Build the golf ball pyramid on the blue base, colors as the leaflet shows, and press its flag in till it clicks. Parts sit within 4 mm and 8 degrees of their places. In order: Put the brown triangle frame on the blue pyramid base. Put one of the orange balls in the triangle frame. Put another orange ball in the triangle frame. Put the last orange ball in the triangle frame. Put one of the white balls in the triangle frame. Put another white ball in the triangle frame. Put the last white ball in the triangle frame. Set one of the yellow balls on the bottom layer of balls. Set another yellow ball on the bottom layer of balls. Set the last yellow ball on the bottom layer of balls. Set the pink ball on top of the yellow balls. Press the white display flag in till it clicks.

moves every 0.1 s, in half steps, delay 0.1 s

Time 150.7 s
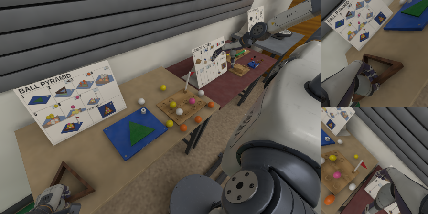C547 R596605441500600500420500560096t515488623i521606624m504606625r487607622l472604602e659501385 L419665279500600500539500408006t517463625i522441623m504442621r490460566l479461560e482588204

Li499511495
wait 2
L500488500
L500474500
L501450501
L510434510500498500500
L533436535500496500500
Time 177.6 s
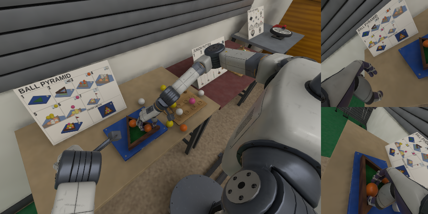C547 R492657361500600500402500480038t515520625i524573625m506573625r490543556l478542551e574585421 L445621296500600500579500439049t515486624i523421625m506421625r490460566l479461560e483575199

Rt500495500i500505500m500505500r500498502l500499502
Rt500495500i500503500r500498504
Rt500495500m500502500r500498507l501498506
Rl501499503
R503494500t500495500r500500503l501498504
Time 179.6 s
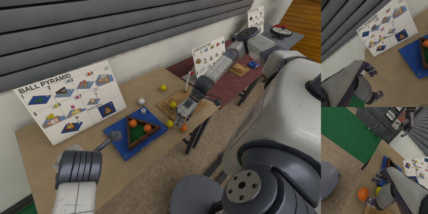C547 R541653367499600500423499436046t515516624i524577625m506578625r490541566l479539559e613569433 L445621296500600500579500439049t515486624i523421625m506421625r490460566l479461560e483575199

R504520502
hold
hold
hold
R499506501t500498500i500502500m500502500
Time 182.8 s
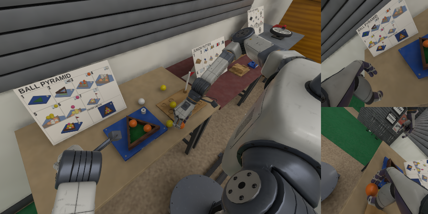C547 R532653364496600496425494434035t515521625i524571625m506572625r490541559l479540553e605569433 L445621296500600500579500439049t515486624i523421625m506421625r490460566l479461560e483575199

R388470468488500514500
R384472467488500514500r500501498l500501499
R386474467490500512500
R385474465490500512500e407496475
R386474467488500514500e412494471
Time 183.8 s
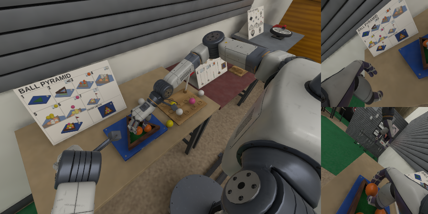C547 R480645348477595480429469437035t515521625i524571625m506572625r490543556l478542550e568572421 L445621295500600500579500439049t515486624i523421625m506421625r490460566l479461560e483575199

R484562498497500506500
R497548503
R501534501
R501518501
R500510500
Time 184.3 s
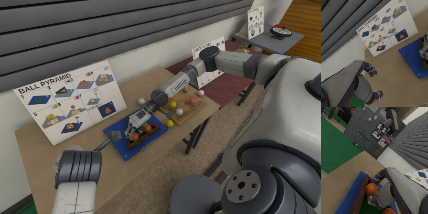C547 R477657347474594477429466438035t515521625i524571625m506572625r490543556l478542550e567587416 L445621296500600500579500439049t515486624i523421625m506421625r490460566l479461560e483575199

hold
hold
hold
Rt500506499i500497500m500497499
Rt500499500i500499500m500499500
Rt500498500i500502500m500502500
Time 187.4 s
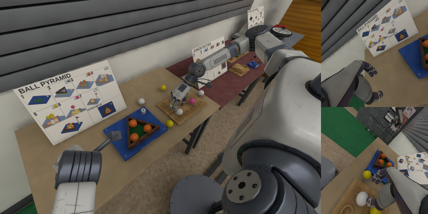C547 R536649392498600499425498434046t515516625i524577626m506578626r490540566l479539560e623566432 L445621296500600501579500439049t515486624i523421625m506421625r490460566l479461560e483575199

R504522504
hold
hold
hold
R500506500t500498500i500502500m500502500
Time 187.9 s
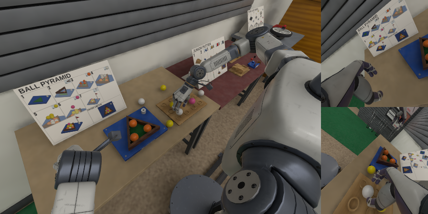C547 R538654395500600500425500434046t515516625i524577626m506578626r490540566l479539560e624567432 L445621296500600500579500439049t515486624i523421625m506421625r490460566l479461560e483575199

R500514503
R500526503
R501532501
R501530499
R500520500
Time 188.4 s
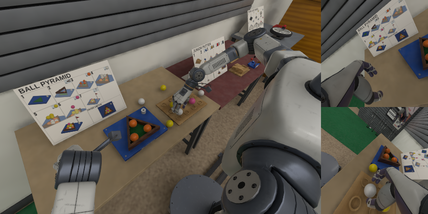C547 R538659395500600500425500434050t515514625i524579626m506580626r490540566l479539560e622569432 L445621296500600500579500439049t515486624i523421625m506421625r490460566l479461560e483575199

R500510500
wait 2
R500500500
hold
Rt500506500i500495500m500495500
hold
Ri500494500m500494500
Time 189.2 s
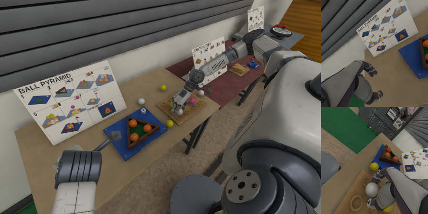C547 R538661395500600500425500434048t515515625i524578626m506579626r490540566l479539560e622570432 L445621296500600500579500439049t515486624i523421625m506421625r490460566l479461560e483575199

Rt500505500i500494500m500494500
Rt500504500i500494500m500494500
Rt500501500i500499500m500499500
Rt500505499i499498499m500498499r500500499l500500499
Rt501511498i499497499m500497498r500500497l500500497
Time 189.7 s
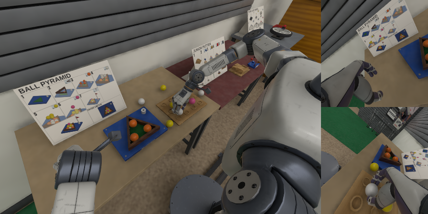C547 R538661395500600500425500434037t515519625i524572626m506572626r490540566l478539560e622570432 L445621296500600500579500439049t515486624i523421625m506421625r490460566l479461560e483575199

Rt501513497i499495499m500495498l501500497
Rr500500497
R500494500t501512498i499493499m500493499r500500497l501501498
R500484500m500493498l500500498
R494466497r500500497l500500498e501482501
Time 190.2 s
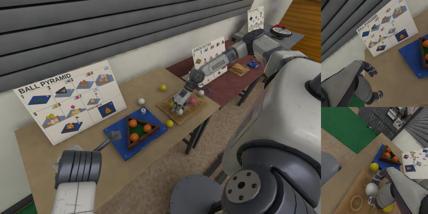C547 R538660395500600500425500434035t515521624i524571626m506572626r491540562l479540556e622570432 L445621296500600500579500439049t515486624i523421625m506421625r490460566l479461560e483575199

R485446492503500497500m500494498r500500497l500500498e493470504
R461438479504500496500
R432444463504498493500r499501498l500501498
R407462451506498492500
R396478445507500490500e367480499
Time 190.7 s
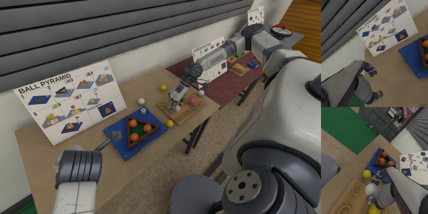C547 R530648390503600502425504434035t515521624i523571626m506571625r490541558l479541553e616565433 L445621296500600500579500439049t515486624i523421625m506421625r490460566l479461560e483575199

R394488443507502493500r500501498l500501498e360482486
R393492442507500493500
R393494442507500493500
R394496443507500493500t500513498i500494499r500502499
R396500445506500495500e383504448
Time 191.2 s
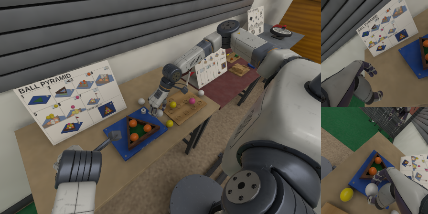C547 R504646376510599509426514435035t515521624i524571626m506571625r490542556l478542551e583562429 L445621296500600500579500439049t515486624i523421625m506421625r490460566l479461560e483575199

R398504445506500495500e386504440
R411516449506500495500
R430530461506500495500
R455540476
R480548491
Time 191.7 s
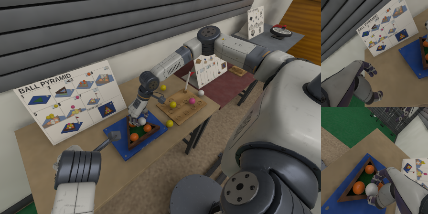C547 R483650364516598513427521435035t515521625i524571626m506571625r490543555l478542551e558565415 L445621295500600500580500439049t515486624i523421625m506421625r490460566l479461560e483576199

R497542500
R501530501
R500516500
hold
hold
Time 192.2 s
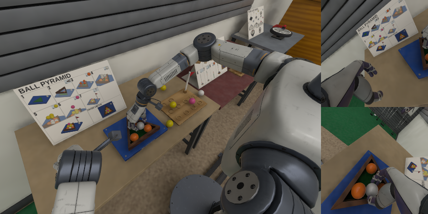C547 R482657364516598513427521435035t515521625i524571626m506571625r490543555l478542551e555571412 L445621296500600500579500439049t515486624i523421625m506421625r490460566l479461560e483576199

hold
R501502501t501509498i499496499m500496499
Rt500503500i500498500m500499500
Rt500499500i500501500m500501500
Rt500496500i500503500m500503500
Rt500495500i500505500m500505500
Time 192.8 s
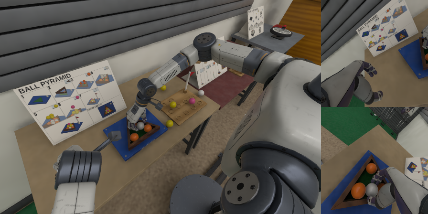C547 R482657364516598514427521435038t514520625i524572626m506573626r490543555l478542551e555571412 L445621296500600500579500439049t515486624i523421625m506421625r490460566l479461560e483576199

R500502500t500495500i500506500m500505500r500498504l500498504
Rt501496500m500503500r500499503l500499503
Ri499502500r500498507l501498506
R500498500t501500500r500499504
R500488500t500501500l500500503
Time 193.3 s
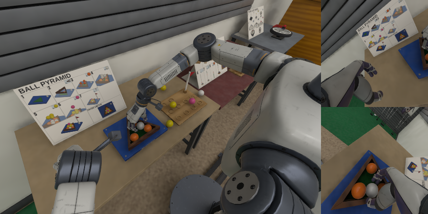C547 R482658364516598514427521435049t515514625i524578626m506578626r490541562l479539557e555571412 L445621296500600500579500439049t515486624i523421625m506421625r490460566l479461560e483576199

R500476500t500502500r500500502l500500502
R500454506500504500500r500500502l500500502e504462507
R498442516500510503500e514456515
R497448547498522507500r500500502e530464526
R499472575497532508500e541478532
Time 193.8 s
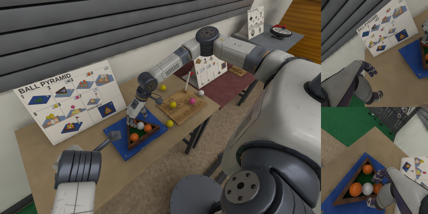C547 R481648366515598513424520438047t515516625i523578626m506578626r490541564l478539559e556565413 L445621296500600500579500439049t515486624i523421625m506421625r490460566l479461560e483575199

R497488599495538510500
R496500600495540510500
R497508599497540508500
R496510597498540510500
R497510599498540510500
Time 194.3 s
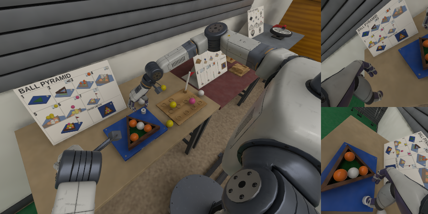C547 R480647388510599505407512465047t515516625i523578626m506578626r490541565l478539559e567563421 L445621296500600500579500439049t515486624i523421625m506421625r490460566l479461560e483574199

R497512599497538511500e536506518
R499516598497538511500e526508514
R497520590498536510500
R498526571497532508500
R499534551498526507500
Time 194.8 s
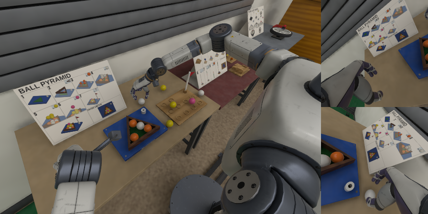C547 R479651412502600500400502499047t515516625i523578626m506578626r490541565l478539559e575566425 L445621296500600500579500439049t515486624i523421625m506421625r490460566l479461560e483575199

R499532528500516506500
R500524511
R499514501
hold
hold
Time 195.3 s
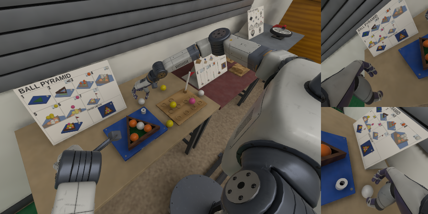C547 R479656416500600500400500506047t515516625i523578626m506578626r490541565l478539559e575570425 L445621296500600500579500439049t515486624i523421625m506421625r490460566l479461560e483575199

R501500499
hold
hold
R501506501t500499500i500501500m500502500
R501514501
R500526500
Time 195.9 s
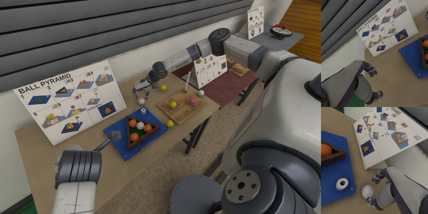C547 R479657416500600500400500506047t515516625i523578626m506578626r490541565l478539559e575570425 L445621296500600500579500439049t515486624i523421625m506421625r490460566l479461560e483575199

R500532500t500499500
R500528500
R501520499
hold
R500504500
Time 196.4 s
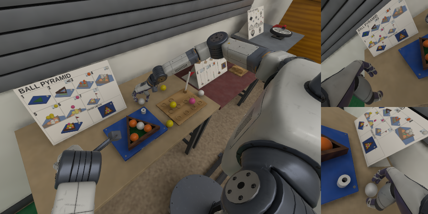C547 R479663416500600500400500506049t515515625i523579626m506580626r490541565l478539559e574574424 L445621296500600500579500439049t515486624i523421625m506421625r490460566l479461560e483575199

hold
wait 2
Rt500505500i500494500m500494500
hold
Rt500505500i500494500m500494500
Rt500505500i500494500m500494500
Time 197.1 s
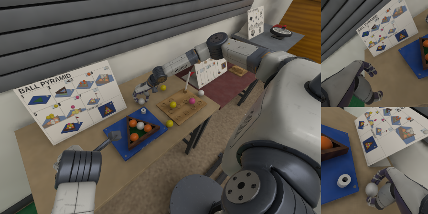C547 R479663416500600500400500506040t515518625i523574626m506574626r490541565l478539559e574574424 L445621296500600500579500439049t515486624i523421625m506421625r490460566l479461560e483575199

Rt500505500i500493500m500494500
Rt500501499i500498499m500499499
Rt500506499i500497499m500498499
Rt501511498i500496499m500497499r500500498l501500498
Rt501514498i499494499m500495499r500500497
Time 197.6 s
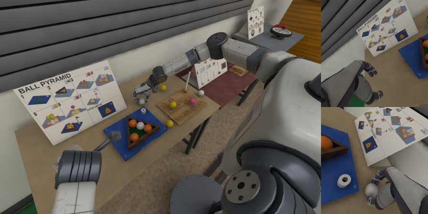C547 R479663416500600500400500506036t515520625i524571626m506572625r490541565l479539559e574574424 L445621296500600500579500439049t515486624i523421625m506421625r490460566l479461560e483575199

Rl501500497
R500494500i499492498m500493498r500500497
R500484500r500500497l500500498e500484503
R500464494499502499500l500500498e498472504
R500444483500506497500r500500497l500501498
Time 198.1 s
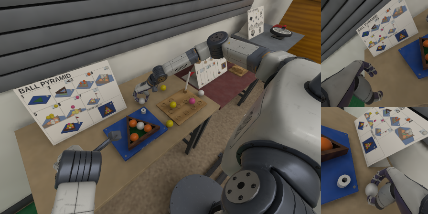C547 R479660416500600500400500506035t515520625i524570625m507571625r490540560l479539555e575571424 L445621296500600500579500439049t515486624i523421625m506421625r490460566l479461560e483575199

R501432458499508496500
R504436425499510496500r500501497l500501498
R506448401499512496500
R508462386500512494500
R506472384500512494500i499493499m499494498r499501499l500501498e466488485
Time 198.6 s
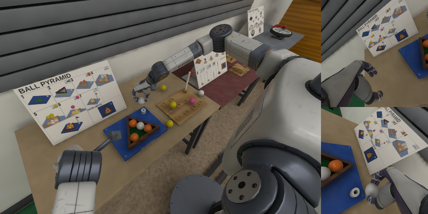C547 R480648401503600499401503514035t515520625i524570625m507571625r491541557l479541553e575565425 L445621296500600500579500439049t515486624i523421625m506421625r490460566l479461560e483575199

R506478381497512494500e453494476
R506482381497512494500e450494473
R508482380497512494500t502513497r500501499
R509492381500512494500
R508502386500512494500
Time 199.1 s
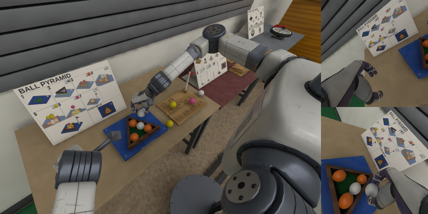C547 R483642372507600498403507524035t516520625i524570626m506571625r490542556l478542551e564564420 L445621296500600500579500439049t515486624i523421625m506421625r490460566l479461560e483575199

R506524404500512494500
R502544432499510496500e456534459
R501560463e473536471
R502558487e486530483
R501546499e497530491
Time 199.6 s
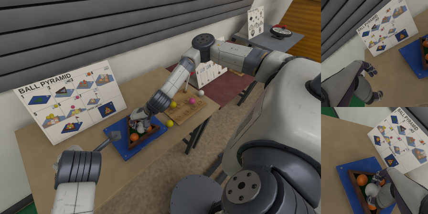C547 R484651354510599497406510532035t516520624i524570626m506571625r490543556l478542551e552571410 L445621296500600500579500439049t515486624i523421625m506421625r490460566l479461560e483575199

R500530500e499518496
R500518500t500513497e500512497
hold
R501502501500502500500
hold
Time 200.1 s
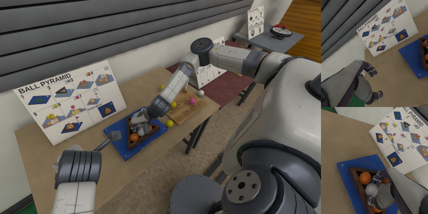C547 R484656354510599497406510531035t516520624i524570626m506571625r490543556l478542551e552575408 L445621296500600500579500439049t515486624i523421625m506421625r490460566l479461560e483575199

hold
R500502500t500509499i499494499m500496499
Rt500503500i500498500m500499500
Rt500499500i500501500m500501500
Rt500497500i500503500m500503500
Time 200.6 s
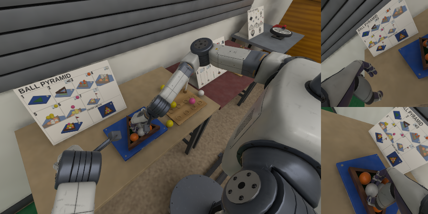C547 R484656354510599496406510532036t516520624i524571626m506571626r490543556l478542551e552575408 L445621296500600500579500439049t515486624i523421625m506421625r490460566l479461560e483575199

Rt500495500i500505500m500505500
hold
Rt500495500
hold
Rt500497500
hold
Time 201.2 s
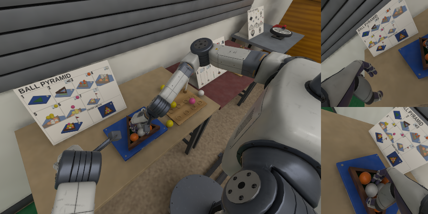C547 R484657354510599497406510532047t516514624i524576626m506577626r490543556l478542551e552575408 L445621296500600500579500439049t515486624i523421625m506421625r490460566l479461560e483575199

R500498500
R500490500
R501476501t500501500i500502500m500501500r500500501l500500501
R506454503500498500500t500503500i500502499r500500503l500499504
R514438509500496500500r500499503l500499503
R546446525501492501500r500498506l501498505e543460542
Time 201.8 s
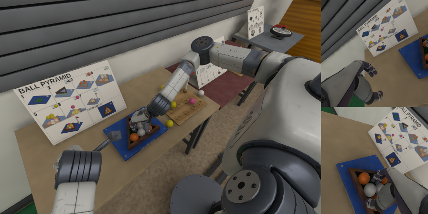C547 R485651354510599497406510531048t516515624i524577626m506577626r490542558l478541553e553571411 L445621296500600500579500439049t515486624i523421625m506421625r490460566l479461560e483575199

R579466543500490503500t499501500r500499504l500499503e570462560
R602486555500488503500i499499500r500500504l500500503 Le500502500
R606496560499488501500r500500502l500500502
R606502560500486500500r500500502
R606508557500486500500r500500502l501500501
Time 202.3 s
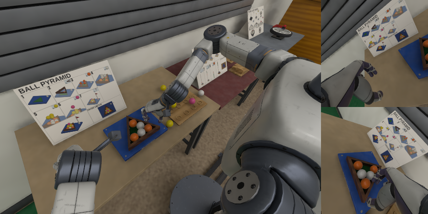C547 R502644364508600498403508524046t515516624i523577625m506577626r490541563l478540557e569565423 L445621296500600501579501439049t515486624i523421625m506421625r490460566l479461560e483575199

R604506555500486503500r500500502l501500501
R604506558500488503500e636486534
R604506561500488503500r500499501l500499501
R601504564500486500500
R596506569500486500500e664496496
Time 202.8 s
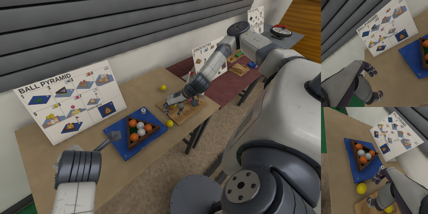C547 R527646379506600498401506513046t515516624i523577625m506577626r490541566l479539559e602563433 L445621296500600501579500439049t515486624i523421625m506421625r490460566l479461560e483575199

R593506575500486503500e672504478
R588506582500488503500e668508463
R584506586500488503500e653502452
R576504593501488501500e626500447
R574506596501486501500
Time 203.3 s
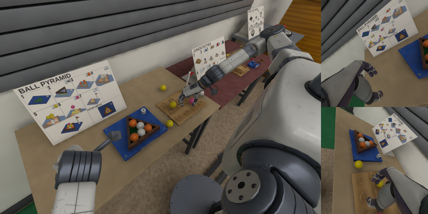C547 R551647400504600499400504501046t515516624i523577625m506577626r490540566l478539559e647563425 L445621296500600501579500439049t515486624i523421625m506421625r490460566l479461560e483575199

R569504597501486501500
R571506598500486503500
R569504597500486503500
R569508597500486503500
R568510595501486501500
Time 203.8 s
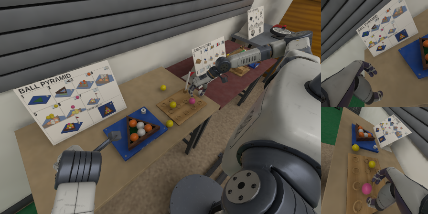C547 R567648421502600499400502491046t515516624i523577625m506577626r490540566l478539559e662563415 L445621296500600501579500439049t515486624i523421625m506421625r490460566l479461560e483575199

R564516588501486501500
R550524571501488501500
R538532555500490500500
R520532530500494500500
R508526512
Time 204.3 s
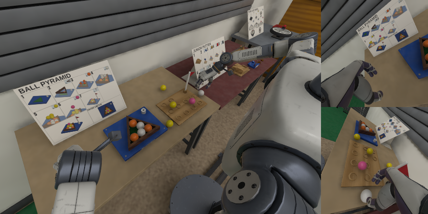C547 R581654442500600500402500481046t515516624i523577625m506577626r490540566l478539559e663563415 L445621296500600500579500439049t515486624i523421625m506421625r490460566l479461560e483575199

hold
R500506497
hold
hold
hold
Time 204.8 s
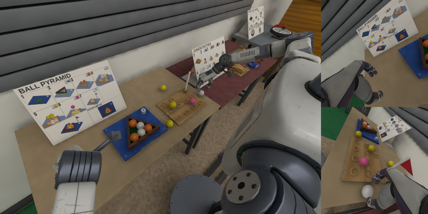C547 R582656442500600500402500480046t515516624i523577625m506577626r490540566l478539559e663563415 L445621296500600500579500439049t515486624i523421625m506421625r490460566l479461560e483575199

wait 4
R499506501t500498500i500502500m500502499
R499514501
R500526500
R501532499m500501500
R501530499
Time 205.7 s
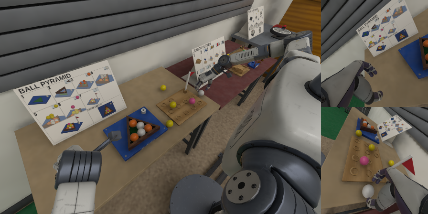C547 R581659442500600500402500480049t515515624i523579625m506579625r490540566l478539559e661563416 L445621296500600500579500439049t515486624i523421625m506421625r490460566l479461560e483575199

R500520500
R501510501
hold
hold
hold
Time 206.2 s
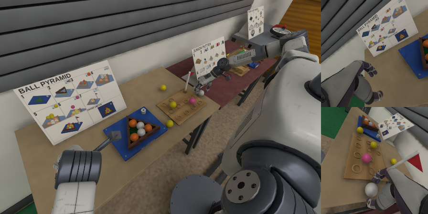C547 R582663442500600500402500480050t515514624i523579625m506580625r490540566l478539559e659564418 L445621296500600500579500439049t515486624i523421625m506421625r490460566l479461560e483575199

Rt500505500i500495500m500496500
hold
Rt500505500m500496500
Rt500504500i500496500m500496500
Rt500504500i500496500m500496500
Ri500496500m500496500
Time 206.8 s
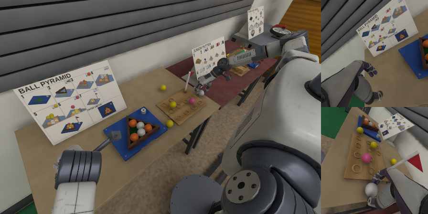C547 R582663442500600500402500480040t515520624i523574625m506575625r490540566l478539559e659564418 L445621296500600500579500439049t515486624i523421625m506421625r490460566l479461560e483575199

Rt500499500i500501500m500496500
Rt500501500i500499500m501500500
Rt501506499i500498499m500499499r500500499
Rt501509498i500496499m500499499r500500497l501500497
R500494500t501507499i500497500
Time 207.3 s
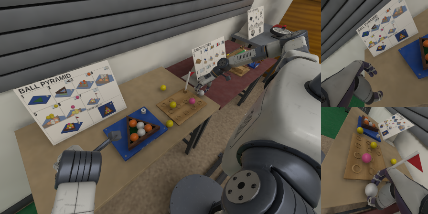C547 R582663442500600500402500480037t515520624i523572625m506572625r490540566l478539559e659564418 L445621296500600500579500439049t515486624i523421625m506421625r490460566l479461560e483575199

R500484500m500498500r500500497
R497462497i499496500m500497500r500500497l501500497
R496440496i499495499
R484422483t500506499m500496499r500500497l500501498
R467416462t500507499i500495499r500501498
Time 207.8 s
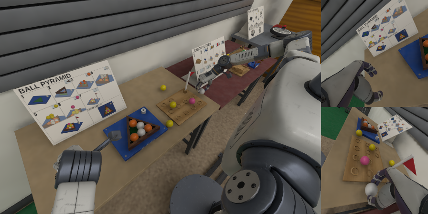C547 R581657442500600500402500480036t515521624i523572626m506572625r490540561l479539555e662563415 L445621296500600500579500439049t515486624i523421625m506421625r490460566l479461560e483575199

R448426439l500501499
R434446422r500501498l500501499
R426470413
R422486409t501508499r499501498l500501499
R424494407l500501499
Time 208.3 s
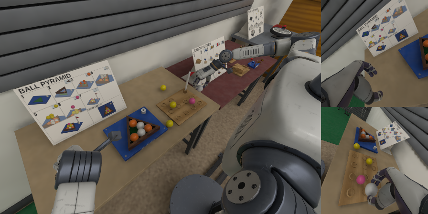C547 R569642427500600500402500480035t515521624i524571625m506571625r490541558l479540553e664562414 L445621296500600500579500439049t515486624i523421625m506421625r490460566l479461560e483575199

R424496407r499501499
R421496407
R421496407i499495499r500501499l500500499
R418496410e404506550
R415496415t501509498
